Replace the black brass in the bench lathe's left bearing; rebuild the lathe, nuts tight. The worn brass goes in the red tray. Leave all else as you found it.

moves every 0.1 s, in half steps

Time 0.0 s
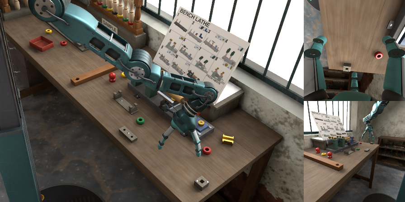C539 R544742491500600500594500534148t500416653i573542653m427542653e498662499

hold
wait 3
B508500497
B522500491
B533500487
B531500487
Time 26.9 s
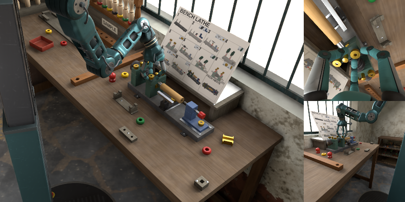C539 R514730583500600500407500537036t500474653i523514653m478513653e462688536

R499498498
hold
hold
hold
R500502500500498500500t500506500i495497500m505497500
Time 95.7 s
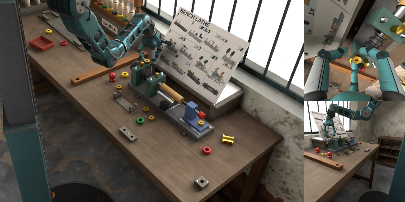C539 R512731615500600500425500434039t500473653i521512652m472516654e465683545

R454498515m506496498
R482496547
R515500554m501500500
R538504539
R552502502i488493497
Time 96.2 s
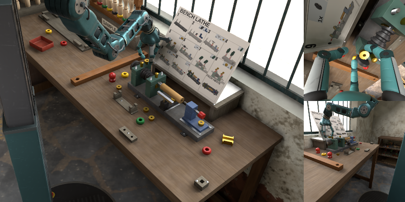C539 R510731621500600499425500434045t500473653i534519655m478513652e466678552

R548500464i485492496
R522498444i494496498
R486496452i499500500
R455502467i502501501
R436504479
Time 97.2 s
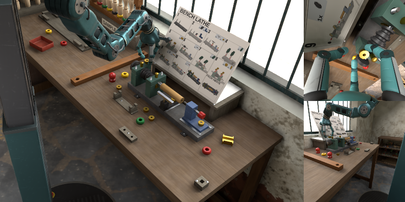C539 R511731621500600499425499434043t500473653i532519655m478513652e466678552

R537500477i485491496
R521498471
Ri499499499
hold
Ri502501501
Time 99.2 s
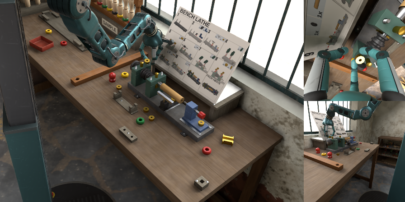C539 R511731616500600500425500434036t500473653i521512652m476514652e465682546

R445504503i502501500m499501501
R478492541
R514500548
R538504539
R554502506i490494498
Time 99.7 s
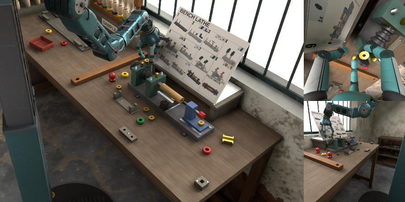C539 R511730621500600500425500434042t500473653i530517654m477513653e466678552

R548502464i487492497
R520498445i494497499
R488494451i499499500
R471500471496506501500i501501500
R462508482492510502500
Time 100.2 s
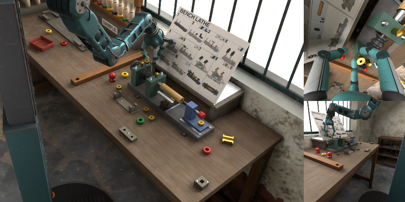C539 R514729616501600502423502437032t500473653i522513652m482510651e466682546

R459508487494510502500
R463506486496510501500m492504503
R475504486498506501500m492505503
hold
Rm500500499
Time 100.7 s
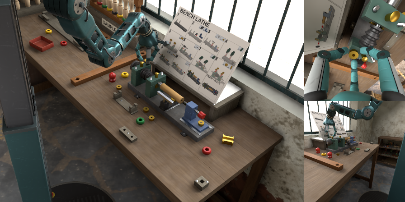C539 R508730614500600500419501442037t500473653i522513652m475514653e463682546

Rm501499499
hold
hold
R496496495
R497496497
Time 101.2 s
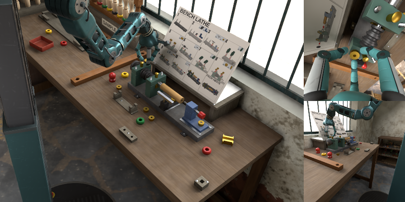C539 R508730614500600500419500442037t500473653i522513652m477514652e463682547

hold
R501502502
hold
hold
R499498498500498500500t500506500i496498500m504498500
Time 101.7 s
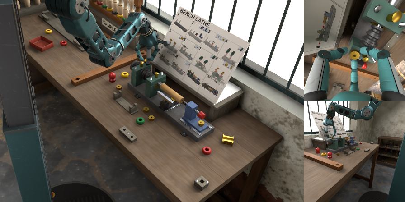C539 R508730615500600500419500441036t500473653i522513652m477513652e463683546

R499500498500494500500
R500502500500492500500t500506500i496498500m504498500
R500502500500492500500t500506500i496498500m504498500
R500500500500492500500t500506500i496498500m504498500
R500498500500490500500t500500499i496498500m504498500
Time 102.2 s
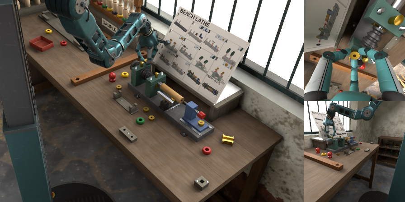C539 R508730615500600500424500436024t500481654i518510653m482510653e463683546

R499496498500492500500i501500500m504498500
R499494498t500508497i492496497m507496497
R500490500t500520492i480489488m518489489
R500488500t500523489i475486484m522487485
R500488500
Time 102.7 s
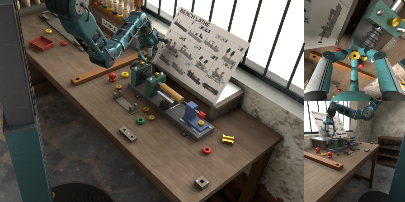C539 R508728615500600500425500434020t500482653i517510652m484509652e464683546

R500490500t500520489i477486485
R500492500t500520490
hold
hold
hold
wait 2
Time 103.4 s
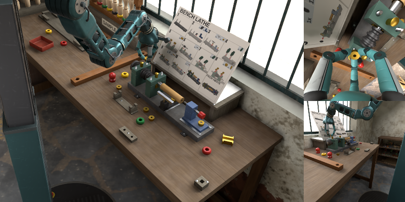C539 R508727615500600500425500434020t500483653i517510652m484509652e464683546

R501500502
hold
hold
hold
R495484497
R486472496498502501500
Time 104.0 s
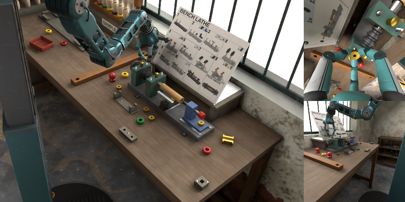C539 R508726615500600500425500434020t500483653i517510652m484509652e464683546

R456480490500508500500
R427500483500512500500i477485486
R413528479500514500500t500523488i475484483m524486484
R415548478500514500500t500525486i472482480m527484481
R417560480499514502500t500527484i469481477m529483478
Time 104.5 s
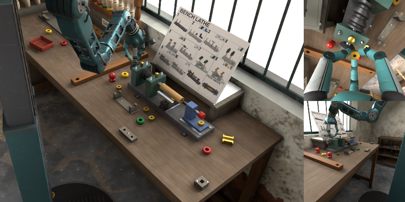C539 R490729611501600500419501442020t500483652i517510652m484509652e454688540

R422564482499512502500i469481477m529483478
R429570483498512501500t500522488i475484483m523486484
R433576484500512500500t500520490i478485486m521488487
R440580486500510500500i478485486
R449578488501508502500i478485486
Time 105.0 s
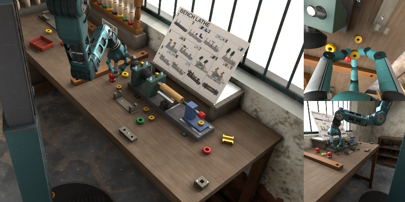C539 R471749606500600499413500451020t500483653i517510652m484509652e446691533

R464568491501506502500t500521489i476484484m522487485
R480556495t500524487i473482481m525485483
R491540498t500526485i471481478m528483480
R498528499t500527484i470480476m529483478
R500514500t500525486i472482480m526484481
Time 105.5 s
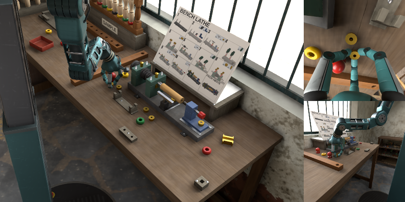C539 R465763605499600499411499453020t500483652i516509652m484509651e444692533

Rt500520490i478485486m521487487
Rt500522488i475483483m524486484
Rt500525486i473482480m527484481
Rt500520490i477485485m522487486
Rt500507497i492494496m508495496
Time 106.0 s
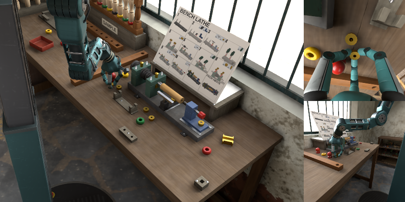C539 R465763605499600500411499453020t500483652i516509652m484509652e444691533

Rt500499500i501500500m499500500
Rt500498500m499501500
Rt500498500i501501500m499501500
Rt500498500i502501500m498501500
Rt500494500i505503500m495503500
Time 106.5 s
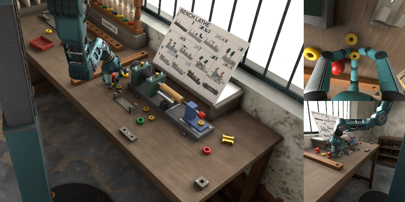C539 R465763605499600500412499453026t500479653i519511652m482510652e444692533

Rt500488499i510506500m490506500
Rt500482499i512507500m487507500
Rt500487499i509505500m491505500
Rt500495500
hold
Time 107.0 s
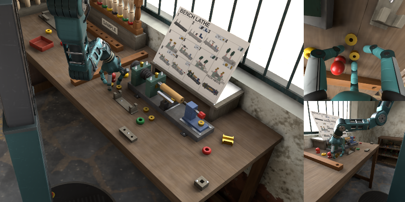C539 R465763605499600500412499453055t500462652i530518652m470517652e444692533

R500496500
R500480500
R503462495500502500500
R517452470500510500500
R532450445500520500500
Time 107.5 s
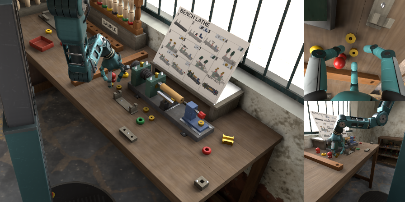C539 R466756603499600500410499456056t500464652i531518652m469518652e444693529

R546450429500526500500
R557448428500530500500
R565440444498532499500
R570430468498534499500
R572422484498532501500
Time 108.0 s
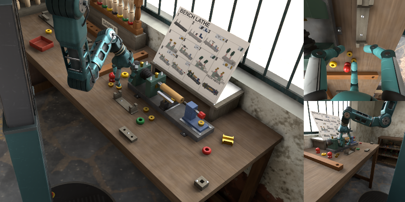C539 R480742587499600500402499480056t500464652i531518652m469518652e447694522

R574420491498532501500
R577422493498532499500
R580430496499532498500
R588458508500532500500
R596492523498530501500
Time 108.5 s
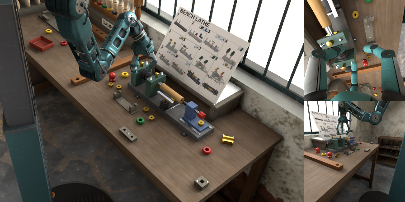C539 R503722586499600500401499513056t500464652i531518652m469518652e457690534

R598514530499526498500
R590524533499520498500
R568522527499516498500
R545514519501512498500
R521508509
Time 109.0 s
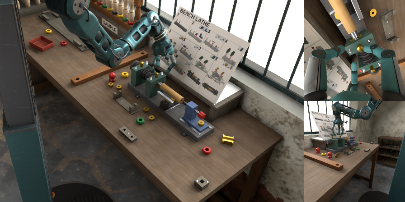C539 R523726592499600499405499530056t500464652i531518652m469518652e470681545

hold
hold
hold
hold
hold
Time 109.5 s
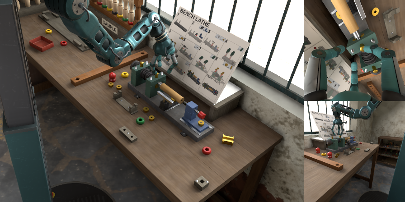C539 R525727593500600500405500532056t500464652i531518652m469518652e470681545

R499502502
hold
hold
hold
Ri515509501m499501500
Ri516509501
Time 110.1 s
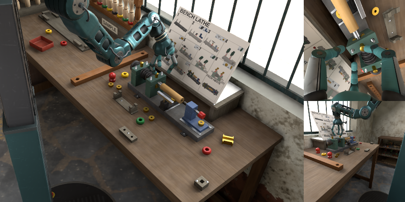C539 R525727593500600500405500532058t500464652i534520653m469518652e470681546

Ri516509501
Ri517510499
Ri517510498
Ri515509497
Ri511507498
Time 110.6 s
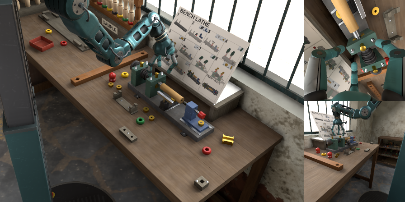C539 R525727593500600500405500532079t500463652i560535652m468518652e470681546

Ri508505499
hold
Ri505503499
Ri505503499
Ri505503499
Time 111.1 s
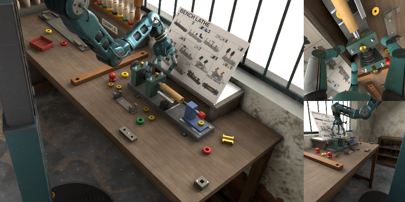C539 R525727593500600500405500532086t500463652i570541651m468518652e470681546

Ri505503499
Ri504503499
R501498498i504503499
Ri504503499
Ri504502499
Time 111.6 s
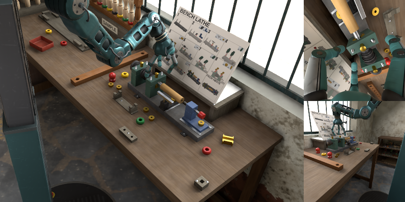C539 R525727593500600500405500532093t500463652i579546649m468518652e470681545

Ri504502499
hold
hold
R498512501
R498526501498500501500
R498536501
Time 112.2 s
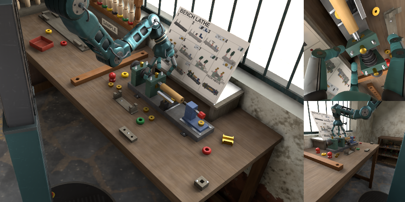C539 R525730593500600500405500532095t500464652i581547648m468518652e470681545

R500538500
R499534498
R499524498
R500512500
hold
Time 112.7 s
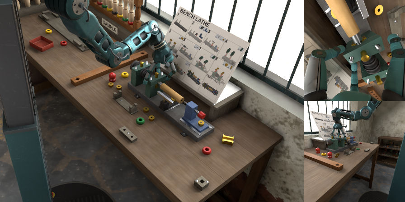C539 R525737593499600499405500532095t500464652i581547648m468518652e470681545

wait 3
Rt500504500i487493504m504498500
hold
Rt500504500
Rt500504500i493496501m504498500
Rt500504500i498499501
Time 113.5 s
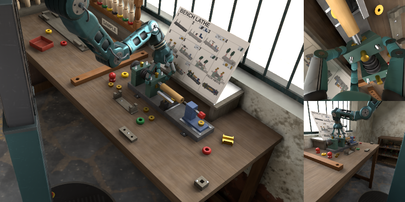C539 R525737593500600499405500532081t500468652i570540652m472516652e470681545

Rt500504500m503498500
Rt500499500m503498500
Rt500499500m503498500
Rt500501500i498499501m500500501
Rt500508498i487493504m508495497
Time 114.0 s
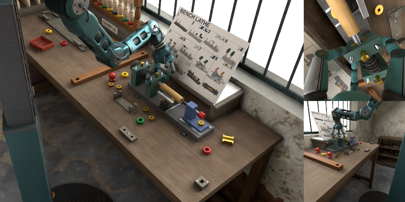C539 R525737593500600499405500532077t500469652i570541652m475514652e470681545

Rt500515495i477487505m517490492
Rt500519492i469482504m523487488
R502496501i471483503
R502486501i472484503m521488489
R503474503t500517493
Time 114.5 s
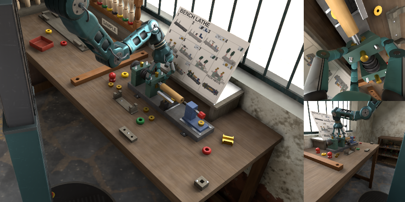C539 R524736592499600499405499532071t500472652i567538653m477513652e470681545

R503462503i473485503
R503456503i473485503
R503454503
R503464503
hold
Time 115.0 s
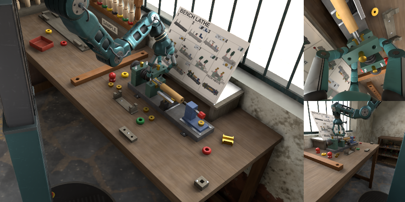C539 R525726593500600500405500532068t500472652i563536654m477513652e470681546

Ri478488502m521487489
R499498498i479489502m521487489
hold
Ri480489502m520487489
R496490495502500499500i480490502m520486489
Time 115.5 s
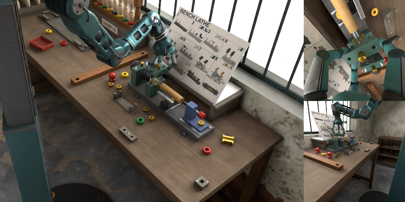C539 R525726593500600500405500532068t500472652i563536654m477513652e470680546

R491478490503500497500i480490502m520486489
R475478470507500494500i480490502m520486489
R451486443511502488500i480490502m520486489
R436504422513504488500i480490502m519485489
R430522416508504492500i480490502m519485489
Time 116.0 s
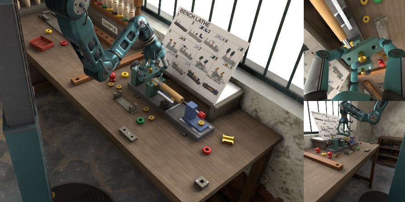C539 R514724580508599508406505534068t500472652i563536654m477513652e460690532

R433536419503502495500i480490502m519485489
R437546424502502499500i480491502m519485489
R440550428501502502500i480491502m519485489
R440554428497502503500t499517494i480491502m518484490
R441558430493502504500t499517494i481491502m518484490
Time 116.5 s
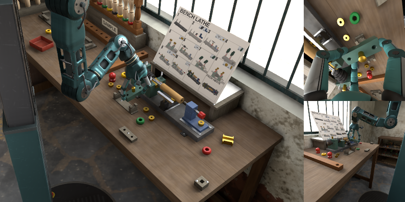C539 R498736561509599509406505535068t500473652i563536654m477513652e443696508

R444566435492504508500t499516494i481491502m518484490
R450572441489502512500t499517493i481492502m518484489
R456574446487502514500t499517493i482492502m518484489
R468566459489502512500t499517493i482492502m518483489
R481552478t499517493i482492502m518483489
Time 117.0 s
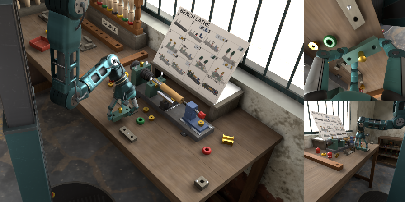C539 R485756545499600499407500537068t500473652i563536654m477513652e436695496

R492538492t499517493i483493502m518483489
R498530499t499517493i483493502m518483489
R500518500t499517493i484493502m519483489
R500506500t499517493i484493502m519483489
R500500500t499517493i484494502m519482489
Rt499517493i485494502m519482489
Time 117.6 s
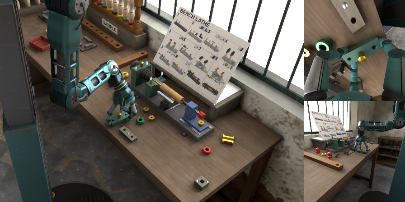C539 R484762545499600499407500537068t500473652i563537654m477513652e436695495

Rt499517494i485494502m519482489
Rt500490500i506504499m494503500
Rt500491499i509505497m495503499
Ri512507496
Rt500493500m494504500
R500502500t500498501i506503498m494503501
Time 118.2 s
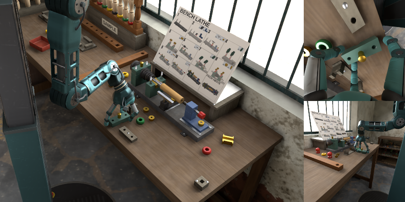C539 R484762545499600499407500537089t500462651i575543650m471517651e436695495

Rt500500501i504503498m496502501
R500500500i504502499m498501501
Ri504502499
Ri503502499
Ri502501499
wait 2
R500482500
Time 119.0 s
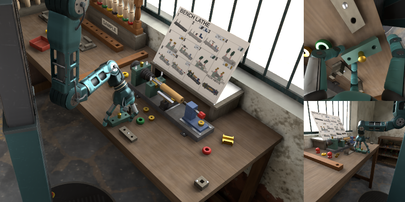C539 R484762545499600499407500537095t500463652i581547648m468519652e436695495

R501460502
R502446506502500499500
R504442513505500496500
R510452537513498488500
R519466561522498481500
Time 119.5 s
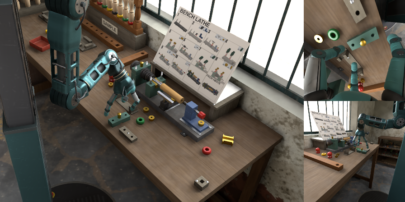C539 R486748551505600506407503536095t500463652i581547648m468518652e436695495

R524468578525498478500
R526464584524498481500
R526458586516498489500
R527452588509498495500
R529450587504498499500
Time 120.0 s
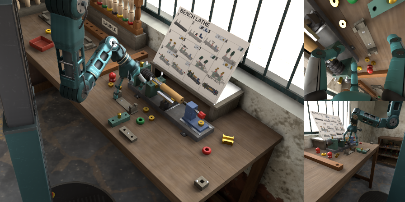C539 R493739572517596521407508536095t500463652i581547648m468518652e442696506

R528450586502498501500
R528448586501498502500
R529452587499498502500
R530464591491496507500
R529480594483496513500
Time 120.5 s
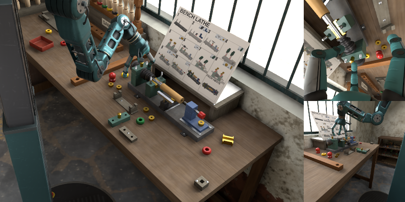C539 R502726598512598517406506533095t500463652i581547648m468518652e453691532

R529494587478498517500
R525504574477500515500
R516508549482500511500
R510504528488498508500
R506502513
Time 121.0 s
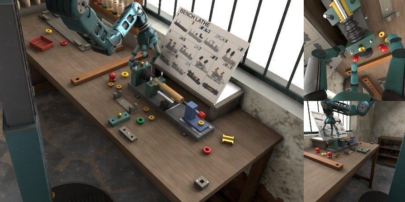C539 R506726613501600501405500531095t500463652i581547648m468518652e463676557

R502500506498500501500
R501500502
R501500502
hold
hold
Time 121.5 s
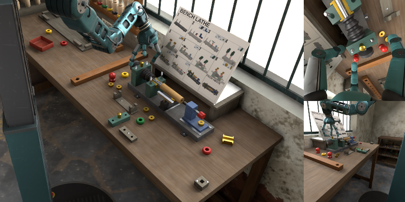C539 R506727614500600500405500532095t500463652i581547648m468518652e464674558

hold
R502512499
R502526499501500502500
R502536499
R500540500
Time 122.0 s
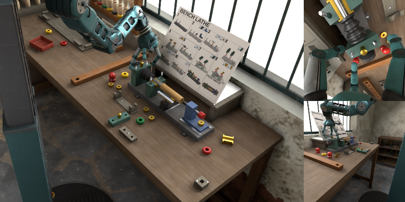C539 R507733613500600500405500532095t500463652i581547648m468518652e464674558

R500536500
R500526500
R500512500
hold
R500500500
hold
Rt500502500i490494504m502499500
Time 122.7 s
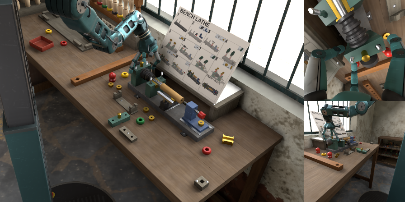C539 R507737613500600500405500532095t500463652i581547648m468518652e464674558

Rt500508500i485491504m507496500
Rt500511500i483490503m510494500
Rt500511500i487492501m510494500
Rt500511500i500500501m510494500
Rt500503499i491495503m504498498
